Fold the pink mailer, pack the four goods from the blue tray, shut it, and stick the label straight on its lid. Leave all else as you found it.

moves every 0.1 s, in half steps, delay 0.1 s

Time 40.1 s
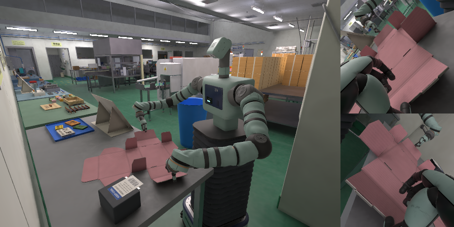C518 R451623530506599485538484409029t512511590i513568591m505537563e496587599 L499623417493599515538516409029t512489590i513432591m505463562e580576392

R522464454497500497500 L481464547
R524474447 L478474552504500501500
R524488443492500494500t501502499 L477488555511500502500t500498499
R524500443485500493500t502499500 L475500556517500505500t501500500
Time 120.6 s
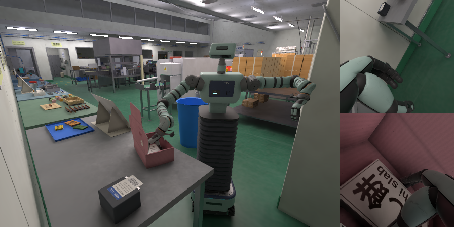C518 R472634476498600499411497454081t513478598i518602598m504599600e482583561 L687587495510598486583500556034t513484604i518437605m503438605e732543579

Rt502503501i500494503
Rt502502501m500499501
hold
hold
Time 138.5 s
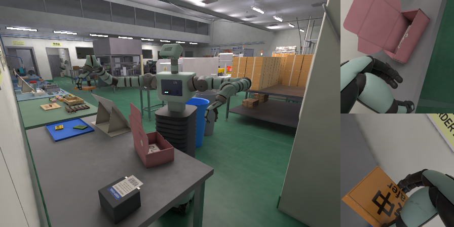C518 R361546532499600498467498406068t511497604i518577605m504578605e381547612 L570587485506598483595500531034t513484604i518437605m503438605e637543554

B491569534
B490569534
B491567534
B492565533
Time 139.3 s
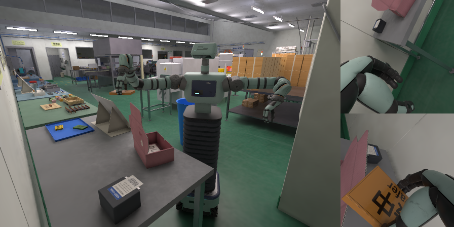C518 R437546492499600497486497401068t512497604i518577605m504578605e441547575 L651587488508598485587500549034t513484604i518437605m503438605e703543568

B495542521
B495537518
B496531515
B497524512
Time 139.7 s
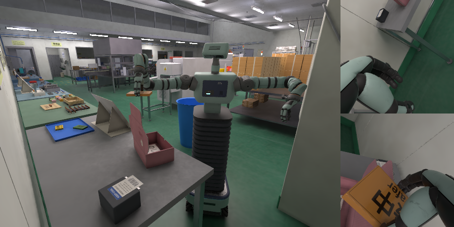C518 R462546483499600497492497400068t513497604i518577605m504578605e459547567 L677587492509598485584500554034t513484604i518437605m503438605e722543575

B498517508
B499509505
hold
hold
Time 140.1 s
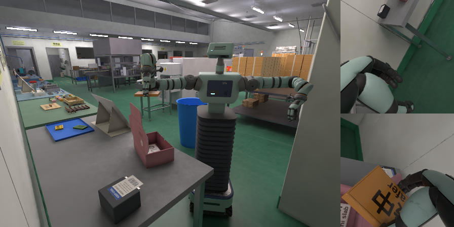C518 R468546482499600497493497400068t513497604i518577605m504578605e465547564 L682587493510598485583500555034t513484604i518437605m503438605e727543577

hold
hold
hold
R523534500500524500500
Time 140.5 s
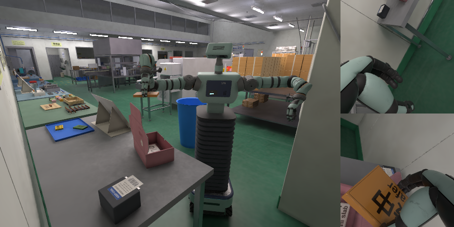C518 R466546482500600497493497400068t513497604i518577605m504578605e465547565 L681587493510598485583500555034t513484604i518437605m503438605e727543577

R537576496500546500500t500529499
R540590494500552500500
R538590493500554500500e506534494
R525592493500554500500
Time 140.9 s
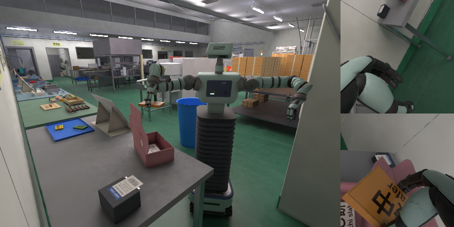C518 R475565480498600498456497410068t512497604i518577605m504578605e464553566 L681587493510598485583500555034t513484604i518437605m503438605e727543577

R510592492499552498500
R499594492499552498500
R495596491498552501500
R493594492498548501500
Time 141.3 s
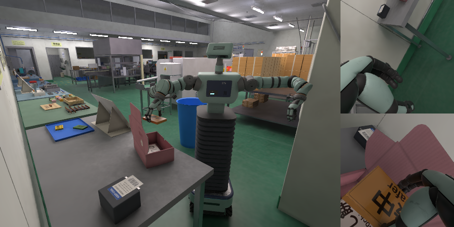C518 R475587478498600498424497435068t512497604i518577605m504578605e468561562 L681587493510598485583500555034t513484604i518437605m503438605e727543577

R490592491500540500500
R486590490500526500500
R484586491500512500500
R487580494500506500500
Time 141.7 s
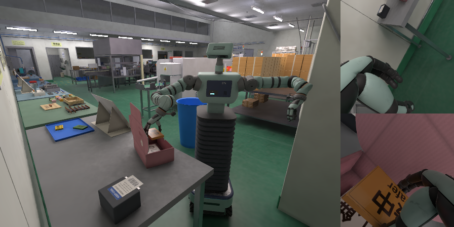C518 R472610475498600499412498453068t512497604i518577605m504578605e473570559 L681587493510598485583500555034t513484604i518437605m503438605e727543577

R493578498
R496576501498500501500
R496570501
R498550501
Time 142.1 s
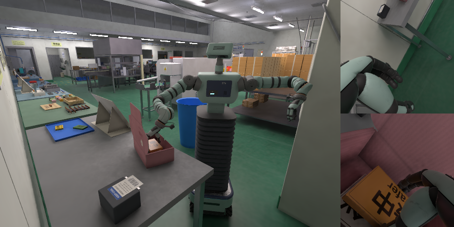C518 R472625474498600499411497454068t512497604i518577605m504578605e476577559 L681587493510598485583500555034t513484604i518437605m503438605e727543577

R499530503
R501512504
R501500502
hold
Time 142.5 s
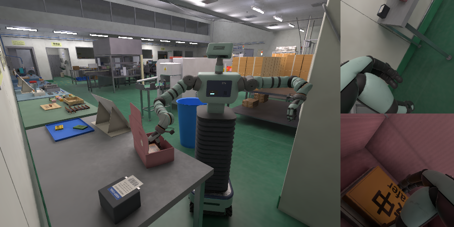C518 R472630474498600499411497454068t512497604i518577605m504578605e477579559 L681587493510598485583500555034t513484604i518437605m503438605e727543577

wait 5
R498498501
hold
hold
Rt501522501i499485500m500493500
Rt500507501i500495500m500497500
Rt500499500i500501500m500501500
Rt500499500i500501500m500501500
Rt500499500i500502500m500502500
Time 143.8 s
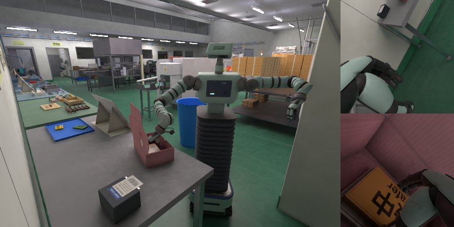C518 R471630474498600499411497454073t512494604i518579605m504580605e477579559 L681587493510598485583500555034t513484604i518437605m503438605e727543577

Rt500499500i500502500m500502500
Rt500496500i500506500m500506500
Rt501493499i500507500m500509500
Rt501493498i500506499m500507500
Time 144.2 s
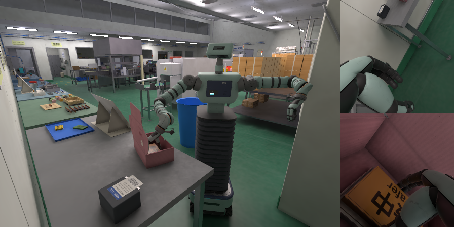C518 R471630474498600499411497454081t512490603i518586605m504586605e477579559 L681587493510598485583500555034t513484604i518437605m503438605e727543577

Rt501497499i500503499
R501492502t501502501
R501468502
R501442502t500503501
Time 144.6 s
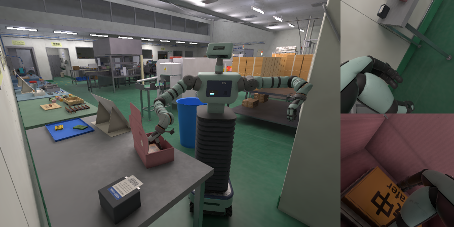C518 R472625474497600499411497454081t513489603i517585605m504589605e476578559 L681587493510598485583500555034t513484604i518437605m503438605e727543577

R501420504
R502404506500498500500
R501398515499490498500e475456509
R502398523499482496500e467450520
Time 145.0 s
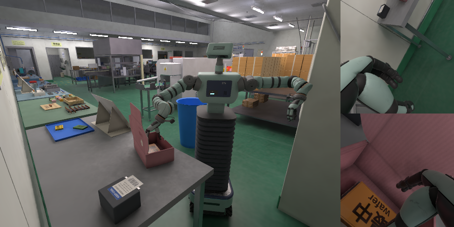C518 R472604476498600497414497449081t513490603i517585605m504589605e472571560 L681587493510598485583500555034t513484604i518437605m503438605e727543577

R501400527497478497500
R501400527496478495500
R495398523498476494500
R488398519498474494500
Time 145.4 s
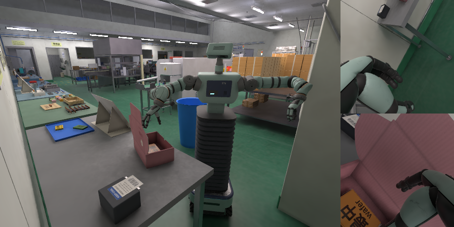C518 R472583481502600495424498435081t513490603i517585605m504589605e465560567 L681587493510598485583500555034t513484604i518437605m503438605e727543577

R483398517496474495500
R478400514496472495500
R475400513496472495500
R475400513494472496500
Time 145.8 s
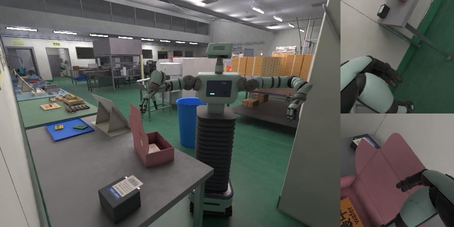C518 R467561484507599492440498420081t513490603i517585605m504589605e462550571 L681587493510598485583500555034t513484604i518437605m503438605e727543577

R478400514494472494500e498470501
R479408514496474495500
R488442508497484497500
hold
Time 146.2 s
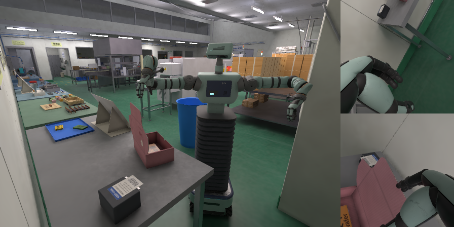C518 R464546486511599491453497412081t513490603i517586605m504589605e462544571 L681587493510598485583500555034t513484604i518437605m503438605e727543577

R499496503
hold
hold
B499498500
B497493501
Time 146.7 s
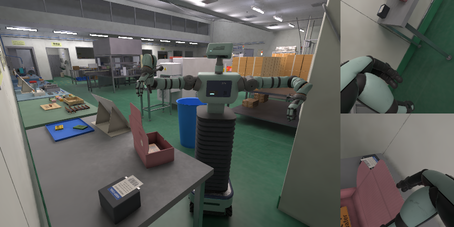C518 R464546486511599491453497412081t513490603i517586605m504589605e461544572 L681587493510598486583500555034t513484604i518437605m503438605e727543577

B494489502
R493498505500500500500 B492484503
R494498506 B490479503
B487475504
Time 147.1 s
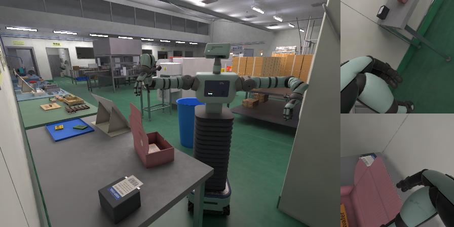C518 R458545489511599491454497411081t513490603i518586605m504589605e455544575 L675587498510598486583500556034t513484604i518437605m503438605e720543583

B485471505
B484466505
B482462505
B479459506
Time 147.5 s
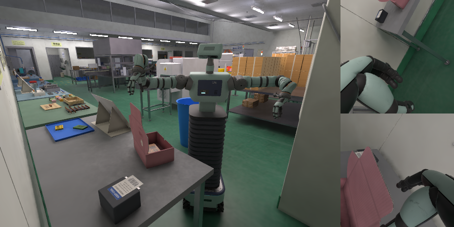C518 R445545496511599491455497411081t513490603i518586605m504589605e442544582 L661587510510598486582500557034t513484604i518437605m503438605e707543593

B478455507
B476451508
B475448508
B474446508
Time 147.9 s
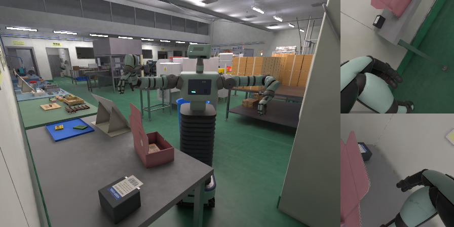C518 R429545505511599491457497410081t513490603i518587605m504589605e422544591 L645587523510598486581500559034t513484604i518437605m503438605e687543609

B472444508
B471441509
B470439509
B469438509
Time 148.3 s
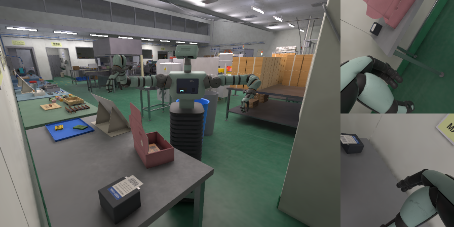C518 R407545516511599492460497409081t513490603i518587605m504589605e398544602 L622587540511598486579500561034t513484604i518437605m503438605e662543627

B469436510
B469435510
B468435510
B468435510
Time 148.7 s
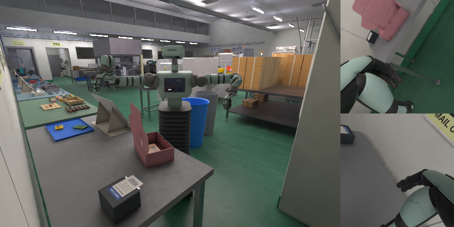C518 R382546527512599492462497407081t513490603i518587605m504589605e371544613 L597587558511598487577500564034t513484604i518437605m503438605e634543646

B468435510
B469436510
B469436510
B470437509
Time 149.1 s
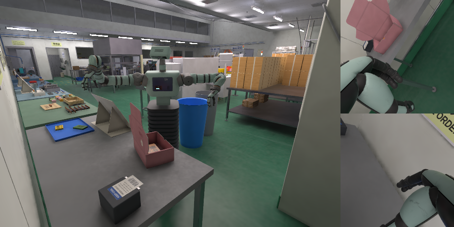C518 R357546538512599492465497406081t513490603i518587605m504589605e344544623 L571587575512598487575500566034t513484604i518437605m503438605e605543665

B470439509
B471441509
B472443509
B474446508
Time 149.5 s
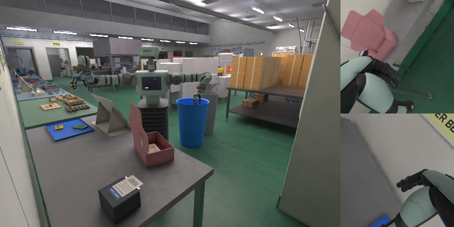C518 R331546548512599493468497405081t513490603i518587605m504589605e318544632 L544587592512598487573500568034t513484604i518437605m503438605e579543681

B475449508
B476452507
B478454507
B480458506
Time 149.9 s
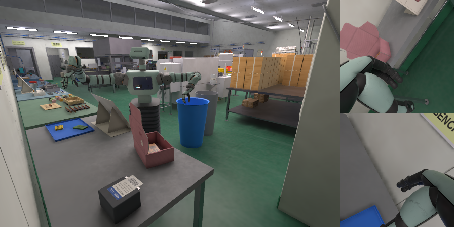C518 R312546555512599493470497405081t513490603i518587605m504589605e297544638 L524587604513598487571500570034t513484604i518437605m503438605e556543693

B481462506
B483467505
B485471504
B488475504
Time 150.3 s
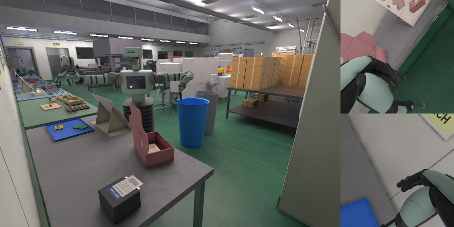C518 R299546560513599493472497404081t513490603i518587605m504589605e282544643 L510587611513598488570500571034t513484604i518437605m503438605e540543702

B490479504
B492483503
B494488501
B496493501
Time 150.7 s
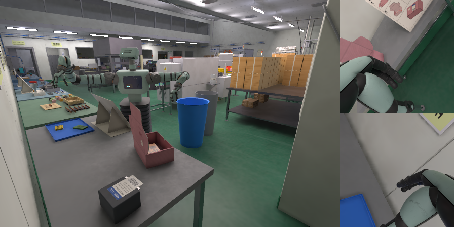C518 R294546561513599493472497404081t513490603i518587605m504589605e274544645 L504587614513598488570500572034t513484604i518437605m503438605e532543706

hold
hold
hold
hold
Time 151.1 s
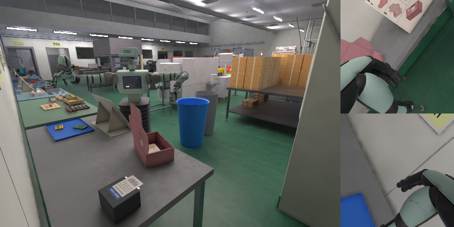C518 R294546561512599494473497404081t513490603i518587605m504589605e274544645 L505587615513598488570500572034t513484604i518437605m503438605e532543706

hold
hold
hold
hold
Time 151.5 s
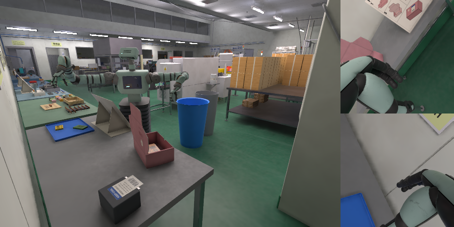C518 R294546562513599493473497404081t513490603i518587605m504589605e274544645 L504587615513598488570500572034t513484604i518437605m503438605e532543707

hold
R503536508t500505501i500497500m500497500
R505576513i500496500m500495500
R504588518i500497500m500495500
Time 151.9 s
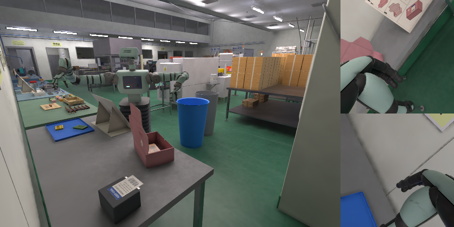C518 R295554563512599493473497404079t513494604i517583606m504586605e272548649 L505587615513598488570500572034t513484604i518437605m503438605e532543706

R503588516t500505501i500502499m500499500e489546527
R505588515t500513502i500498501m500498501e493552524
R505588515t499500500i500503499m500499500
R505588515500502500500t500506501i500501500m500497500
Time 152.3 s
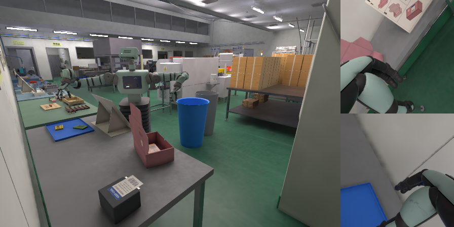C518 R296577566512599493472497404069t513500605i517581607m504583606e269558655 L504587615513598488570500572034t513484604i518437605m503438605e532543706

R505588515t500512501i500496501m500494500
R505586515t500495499i500502499m499500500
R505582515502500499500m500502500
R505574515t500489498e509548518
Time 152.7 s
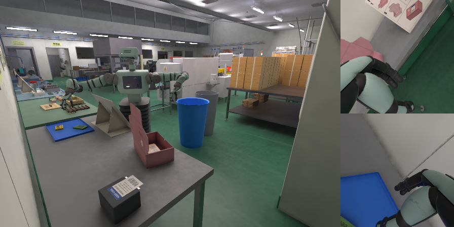C518 R297594568513599493472497404068t513500605i517580607m503582606e270568661 L504587615513598488570500572034t513484604i518437605m503438605e532543706

R505564513
R503536508
hold
hold
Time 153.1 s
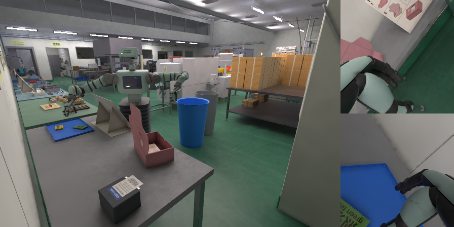C518 R298603570513599494472498404073t513495604i517580607m504583606e271574663 L504587615513598488570500572034t513484604i518437605m503438605e532543706

hold
hold
R518526502
R536556504
R541564507
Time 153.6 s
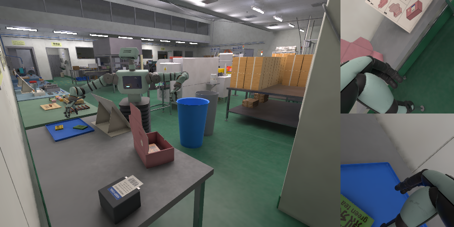C518 R302610570513599494472498404074t513495604i517580607m504583606e273578663 L504587615513598488570500572034t513484604i518437605m503438605e532543706

R541564507
R538562506
R531558504
R516550503
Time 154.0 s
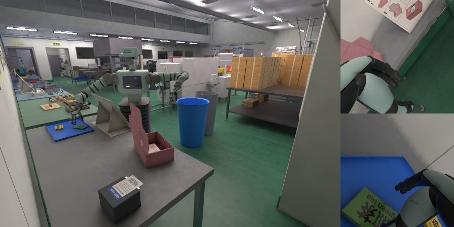C518 R310624571512599494472498404074t513495604i517580607m504583606e278587663 L504587615513598488570500572034t513484604i518437605m503438605e532543706

R503542503
R501534504
R499524503
R499510503498500501500
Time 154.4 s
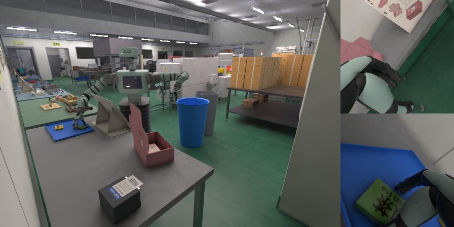C518 R310633571512599494472497404073t513495604i517580607m504583605e280591664 L504587615513598488570500572034t513484604i518437605m503438605e532543706

hold
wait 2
Rt500506500i501503498m500495500
hold
Rm500495500
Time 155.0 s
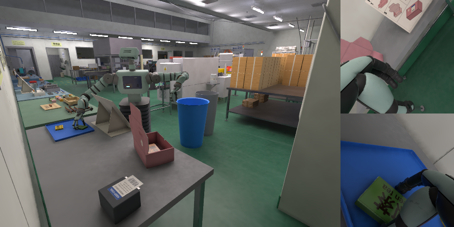C518 R310633571512599493472497404070t513498604i518580607m504581605e280591664 L504587615513598488570500572034t513484604i518437605m503438605e532543706

R498500501t500507500m500495500
Rt500507500i500503498m500495500
Rt500507500i500504498m500495500
Rt500507500i500508498m500495500
Rt500507500m500495500
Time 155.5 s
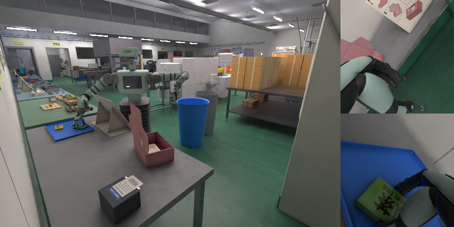C518 R310633571512599493472497404062t513504604i518583606m504575605e280591664 L504587615513598488570500572034t513484604i518437605m503438605e532543706

Rm500495500
Rt500507500m500495500
Ri500497501m500498501
Rt501517499i499490502m500495500
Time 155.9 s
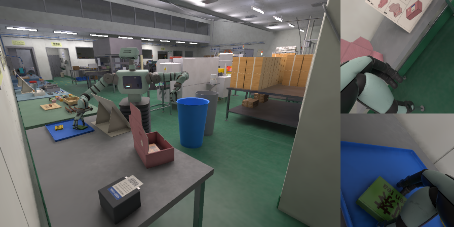C518 R310633571512599493472497404062t513506604i518587605m504574605e280591664 L505587615513598488570500572034t513484604i518437605m503438605e532543706

Rt501526497i499484503m500492499
Rt501527496i499485502m500490499
Rt501525495i500488501m500486498
R498500501m500484498
R498498501t501525495
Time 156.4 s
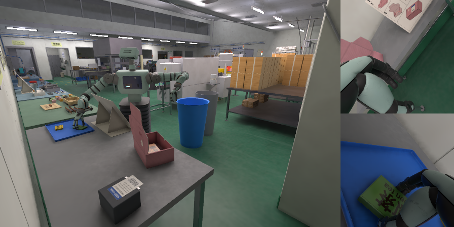C518 R310632571512599493472497404052t514511604i517576607m503575605e280591664 L505587615513598488570500572034t513484604i518437605m503438605e532543706

hold
R498496501
R498494501
R499492503
R499486503
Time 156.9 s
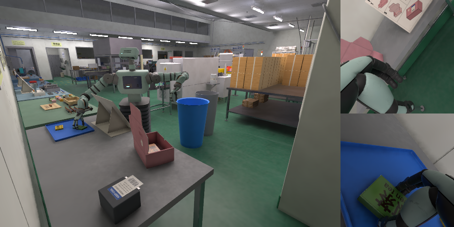C518 R310632571512599493472497404052t514511605i517576607m503575605e280591664 L504587615513598488570500572034t513484604i518437605m503438605e532543706

R496474499t499525494
R490458497
R481444494
R471432489
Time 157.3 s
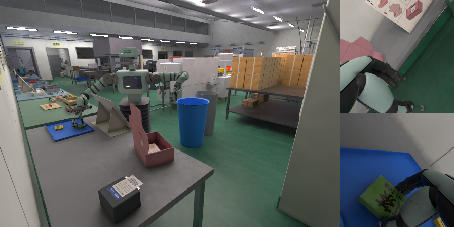C518 R308624570512599493472497404052t513511604i517576607m503575605e277587663 L504587615513598488570500572034t513484604i518437605m503438605e532543706

R466422487
R464418487
R466412487
R470406487
